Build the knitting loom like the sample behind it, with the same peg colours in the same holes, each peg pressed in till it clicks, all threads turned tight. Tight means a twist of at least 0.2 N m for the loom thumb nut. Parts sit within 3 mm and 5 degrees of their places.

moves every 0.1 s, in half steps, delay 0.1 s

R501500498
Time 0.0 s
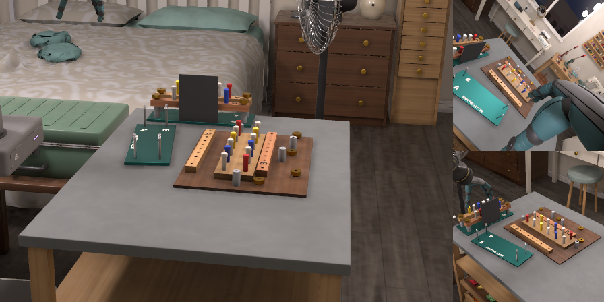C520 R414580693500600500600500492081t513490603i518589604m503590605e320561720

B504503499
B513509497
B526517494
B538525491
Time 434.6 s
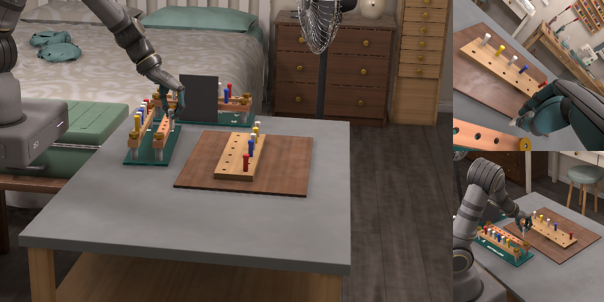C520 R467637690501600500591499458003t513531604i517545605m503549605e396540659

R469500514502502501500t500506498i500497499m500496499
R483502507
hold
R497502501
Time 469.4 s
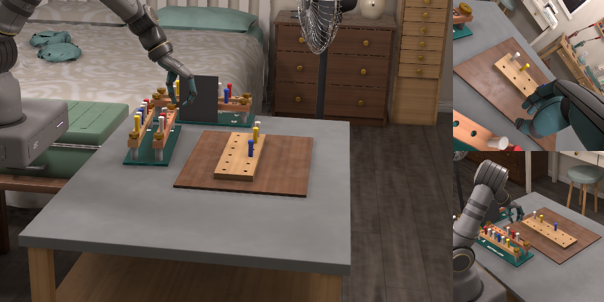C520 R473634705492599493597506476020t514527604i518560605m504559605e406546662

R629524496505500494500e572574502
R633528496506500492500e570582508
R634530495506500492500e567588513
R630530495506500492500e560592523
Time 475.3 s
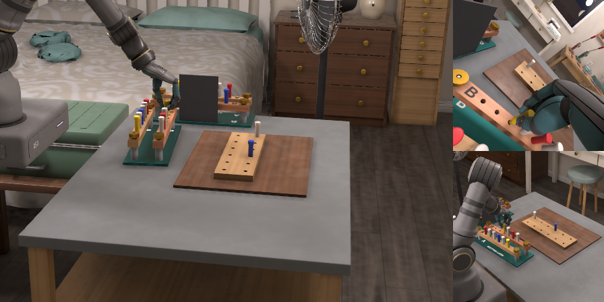C520 R462640714499600500599501485004t513532604i518548605m503549605e402542665

R500512500
hold
R501506498
R501504498
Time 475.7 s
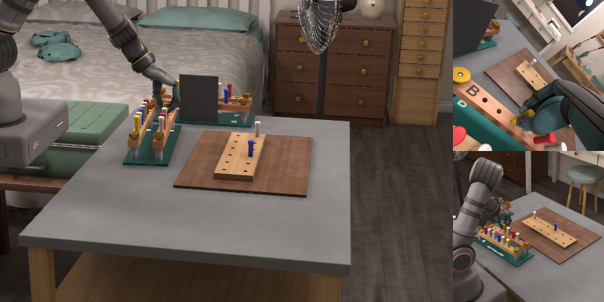C520 R462641715500600500599500485003t513532604i518547605m503549605e403543666

hold
hold
R498508499
R497512501
R497516501
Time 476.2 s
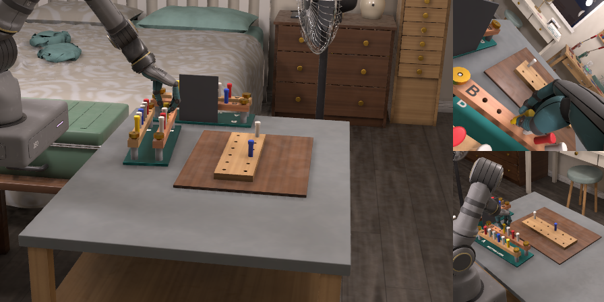C520 R463642714500600500599500485003t513532604i518547605m503548605e403543666

R500514500
R500512500
R501510498500500500500
hold
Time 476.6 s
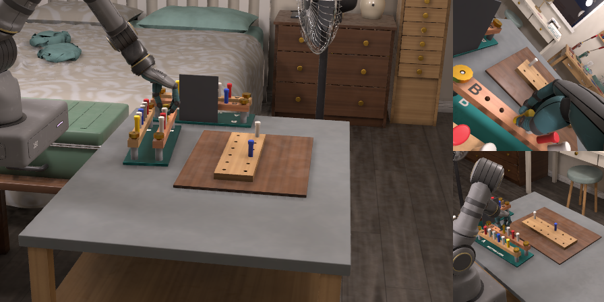C520 R462643715500600500599500485003t513532604i518547604m503548604e404544666

hold
hold
Rt500505498i499497499m500498499
R499506497t500499500i500500501m500499500
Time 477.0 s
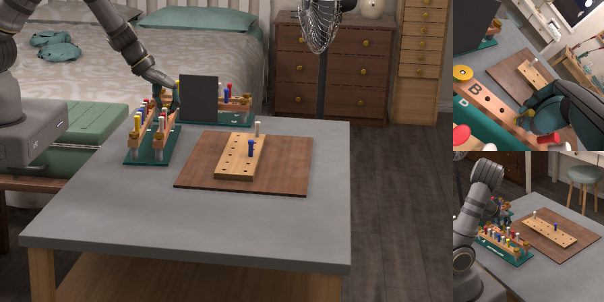C520 R462643715500600500599500485003t513532604i518547604m503548604e404544666

R499504497i500501500m500501500
R499500497t500499500i500502500m500502500
Rt500498500i500502499m500503500
R501496498t500497500i500503500m500503500
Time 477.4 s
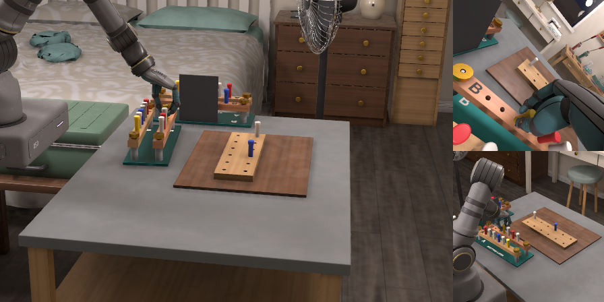C520 R462644715500600500599500485007t513530604i518549605m503550604e404544666

R500494500t500491500i500510500m500510500
Rt500490500i500513500m500511500
R501494498i500508501m500507501
R501492498m500502501
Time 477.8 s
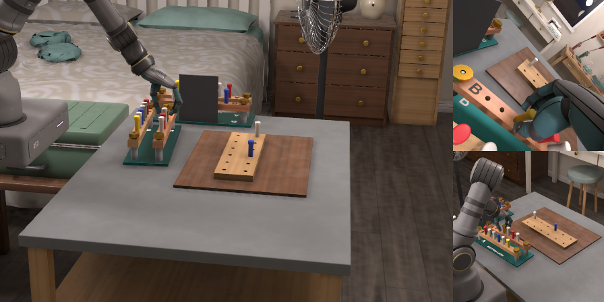C520 R462643715500600500599500485025t513522605i518559605m503560604e404544666

R501484498
R500476500i499499500
R501464498e479486492
R503456499e475484492
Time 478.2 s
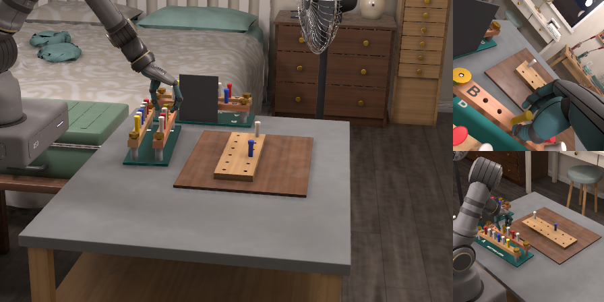C520 R462640715500600500599500485028t513519604i518560606m503560605e403543666

R512460495e480490490
R522472491
R530488488
R533500487
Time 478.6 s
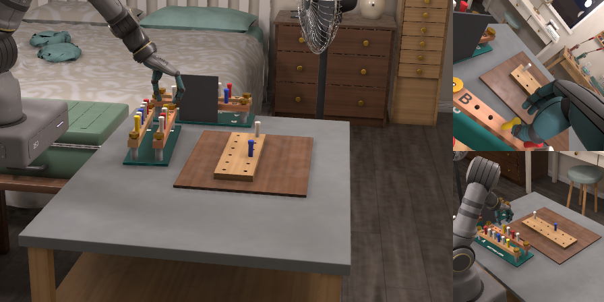C520 R464634714500600500599500485028t513519604i517560606m503560605e399541665

R525510490
R514514494
R504514497
R498510499
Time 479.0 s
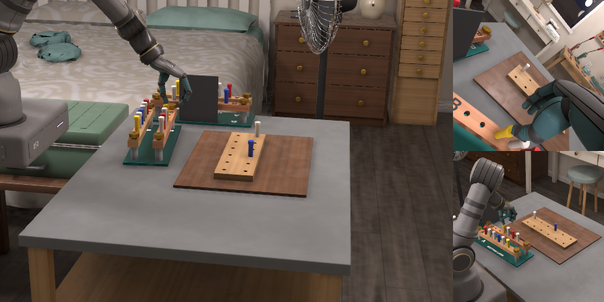C520 R468636713500600500599500485028t513519604i517560606m503560605e402543664

R496510498
R496516498
R498526499
R499534497
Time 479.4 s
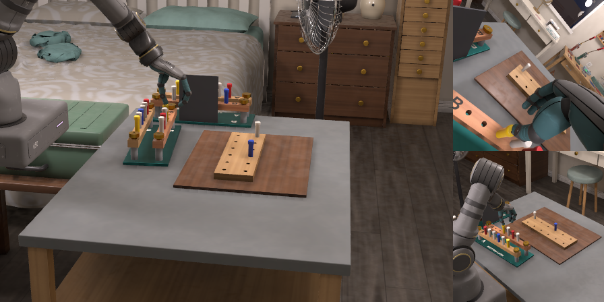C520 R468637713500600501599500486028t513519604i517560606m503560605e402543664

hold
R500526496t499499501
Rt499498501
R500524496498500499500t499497502
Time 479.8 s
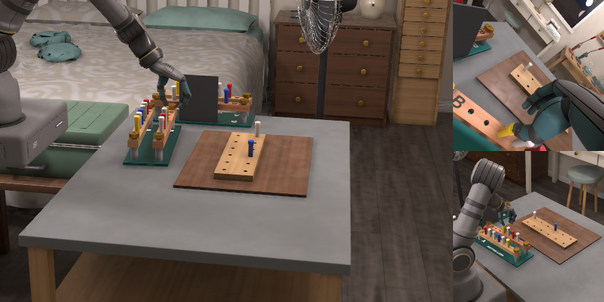C520 R467638713499600501599501486026t513521603i517560606m503560605e404544664

R500524496t499496502
hold
R500516496t499495502
R500498496t499494502
R504486495
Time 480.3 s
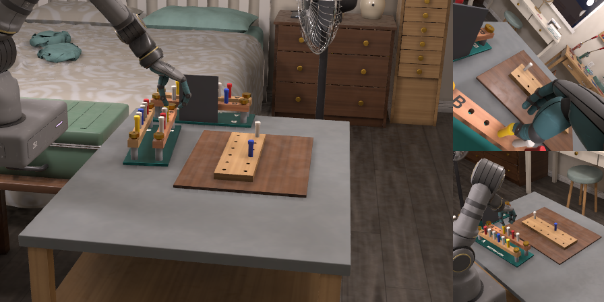C520 R467638713499600501599501486026t513522604i517560606m503560605e404544664

R513476497
R533474501499498497500
R563484504t500501499
R593500506500496500500t500502499e562546492
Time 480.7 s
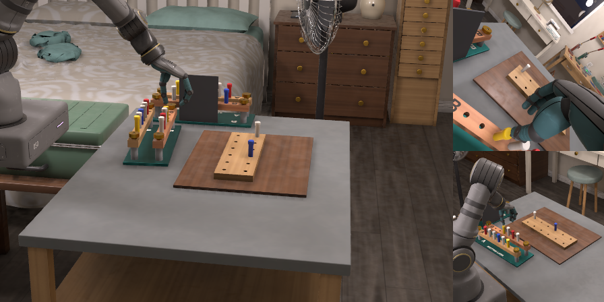C520 R469635713500600500599500486031t512516606i517560606m503560605e402543664

R616514508500494500500t500503499e578566496
R630520508500492500500e581580502
R636526509501492498500t500501500e579588512
R636526509501492498500e573594520
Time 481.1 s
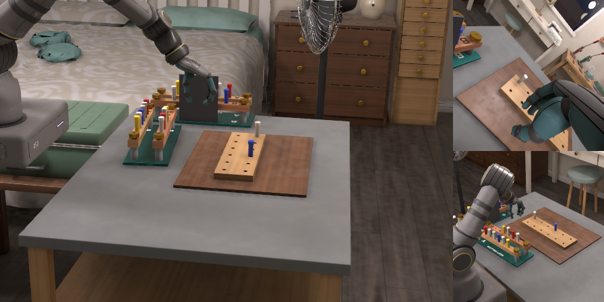C520 R486636714499600500599501489029t512519605i517560606m503560605e413552663

R637528507499492497500e567602531
R626528506499492497500e558604537
R609526505
R585524504501496498500
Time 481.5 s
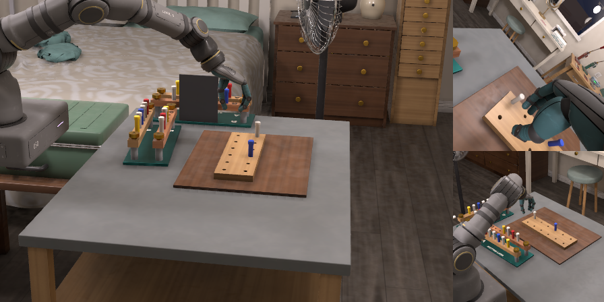C520 R508640716499600500600501493028t512519605i517560606m503560605e425569667

R564518502501496498500
R544514501
R527510500
R513508500
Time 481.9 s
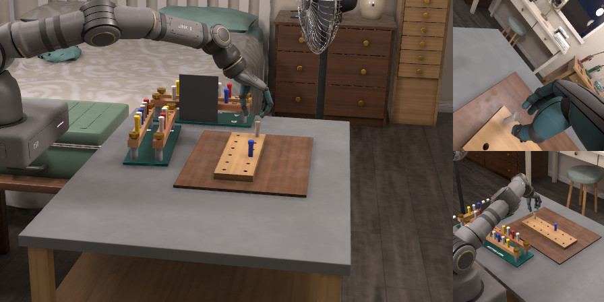C520 R520644717499600500600501496028t512519605i517560606m503560605e429581674

hold
hold
hold
hold
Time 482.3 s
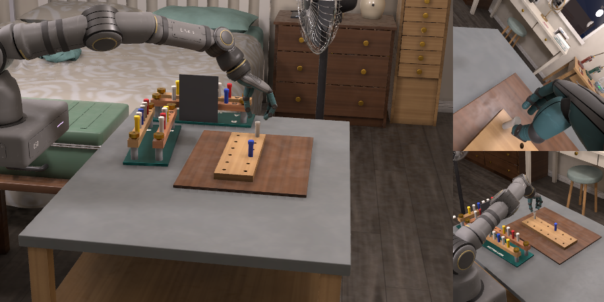C520 R522645717500600500600500496028t512519605i517560606m503560605e430583675

R499510497t500506500i500494500m500495500
R497522496
R497536496i500494500m500495500
R499540497t500505500i500494500m500495500
R499534497t500505500i500494500m500495500
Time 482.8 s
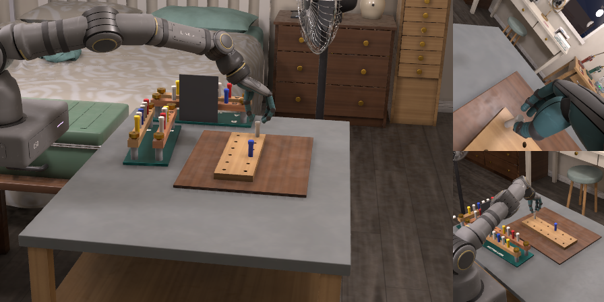C520 R522648717500600500600500496018t512524605i517554606m503555605e430584675

R501524498t500505500i500494500m500494500
Rt500505500i500493500m500494500
R500504500t500505500i500493500m500494500
Rt500501500i500495500m500496500
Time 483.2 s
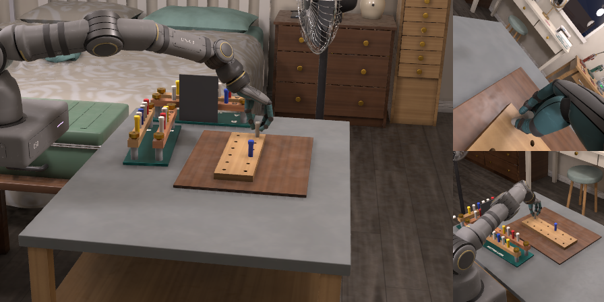C520 R522653716500600500600500496007t513529605i517548606m503549606e430587676

Rt500506498i500496498m501499499
Rt501510496i500495497m501498498
Rt501514495i500494497
Rt502514495i500496497m500497498
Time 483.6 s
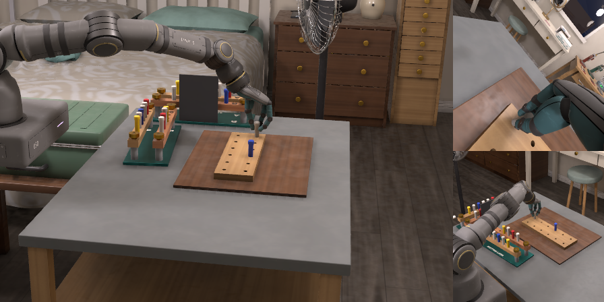C520 R522653717500600500600500496005t512528605i518544606m504547605e430587676

R499498497t502510497i500499498m500499499
R499482497i499498498m500498499
R496466498i499496498
R479458501m500496498
